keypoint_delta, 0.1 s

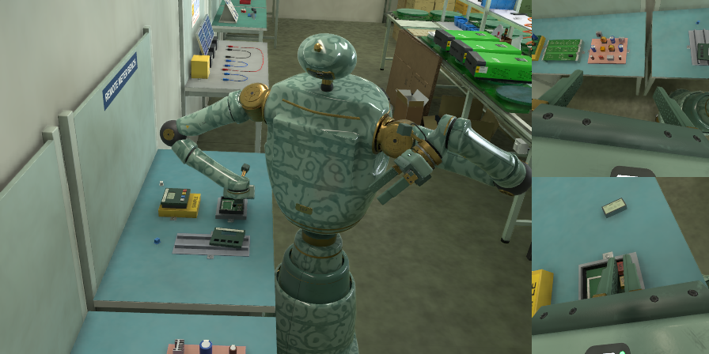R -52 978 1685, 1 61 80, 100 0 -1, 11. L 289 574 1025, -72 67 -16, 6 30 95, 110. Base. Camera 1774, 2 47 88, 100 -5 0

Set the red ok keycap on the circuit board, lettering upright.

R500506500504500500495500500 B500500500
